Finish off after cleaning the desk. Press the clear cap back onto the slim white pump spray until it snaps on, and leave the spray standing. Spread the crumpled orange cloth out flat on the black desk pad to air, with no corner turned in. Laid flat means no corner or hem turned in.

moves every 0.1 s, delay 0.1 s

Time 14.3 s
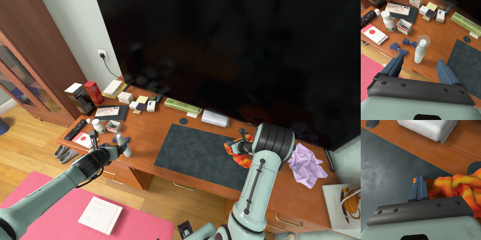C549 R574697370472573563591500541000e566589306 L426650340494568573600500507085e419576231

R500500500
hold
hold
hold
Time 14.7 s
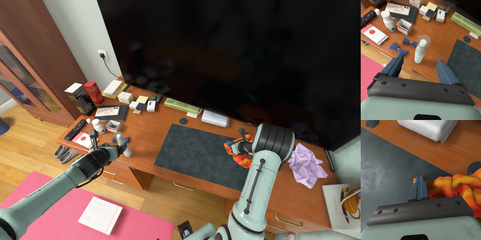C549 R574697370472573563591500541000e566589306 L426650339494568573600500507085e419576231

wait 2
R499501501
R491501504501500500500
R481502508
R472502512
R468501513500499500500
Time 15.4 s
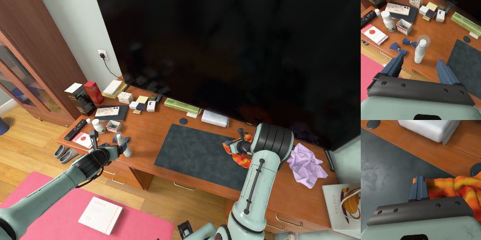C549 R572697372472572563591500541000e565589306 L426650340494568573600500507085e419576231

R463501515500498500500
R459501515500498500500
R457502511500496500500
R457502504499493500500
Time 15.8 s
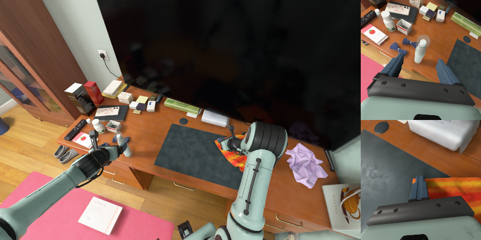C549 R560697377471572563591500543000e561589308 L426650340494568573600500507085e419576231

R456502494499489500500
R455501487499486500500
R455501483500486500500
R456501483500487500500
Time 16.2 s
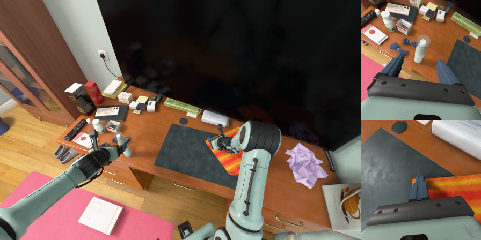C549 R544697376464572559585500552000e557588308 L426650340494568573600500507085e419576231

R456501487500489500500
R457501493499492500500
R456501500
R455501506500499500500
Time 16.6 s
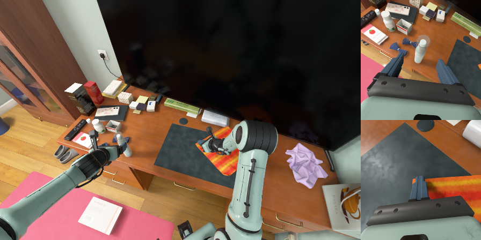C549 R529697372456572554577499564000e553587308 L426650340494568573600500507085e419576231

R454501510501501500500
R455501511501502501500
R456501511
R457501511501501501500
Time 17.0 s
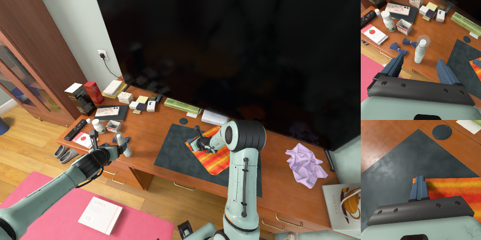C549 R513697375456572554577499564000e546588310 L426650340494568573600500507085e420576231

R456501512501501501500
R455501512
R455501510
R457501508501500500500
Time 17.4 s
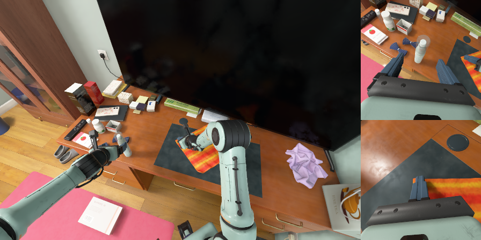C549 R497697379456571555578500563000e536590312 L426650340494568573600500507085e419575231

R463500499501497500500
R470501490500493500500
R479501480500488500500
R484501472499485500500
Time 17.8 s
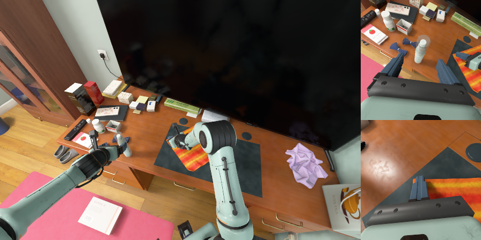C549 R484696379454571554576499565000e528591312 L426650340494568573600500507085e420576231

R489501467499484499500
R491501466499484499500
R494501467499484499500
R495502467499484499500
